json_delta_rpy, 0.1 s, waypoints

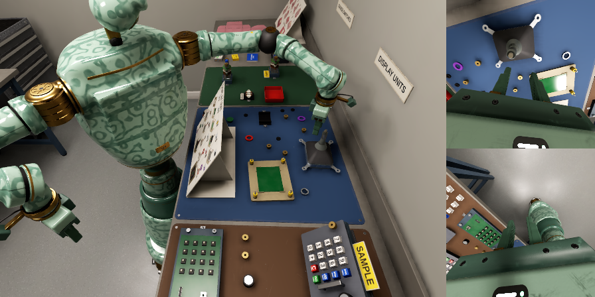R 340 -371 252, 0 0 -100, -95 -31 0, 25. L 505 480 179, 0 0 -100, 32 -95 0, 40. Base. Camera 841 -263 848, -55 44 -71, 67 74 -5

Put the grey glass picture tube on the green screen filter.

{"right": {"position": {"x": -0.3, "y": -0.8, "z": -0.6}, "rotation": {"roll": 0.2, "pitch": 0.3, "yaw": -0.2}}, "left": {"position": {"x": 17.7, "y": 30.8, "z": 10.9}, "rotation": {"roll": 0.0, "pitch": 0.4, "yaw": 0.5}}}
